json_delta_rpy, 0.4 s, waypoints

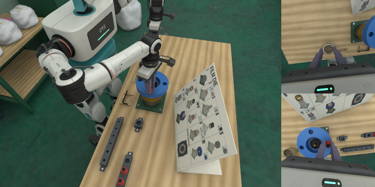R 442 -105 179, 1 0 -100, -10 -100 0, 22. L 340 200 187, 0 0 -100, 19 -98 0, 46. Base. Camera 641 -592 824, -28 54 -79, 90 43 -3

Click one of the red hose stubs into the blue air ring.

{"right": {"position": {"x": -1.0, "y": -0.9, "z": -2.0}, "rotation": {"roll": 0.1, "pitch": 0.5, "yaw": 0.0}, "grip": 0.30}, "left": {"position": {"x": 0.2, "y": -0.2, "z": -0.1}}}
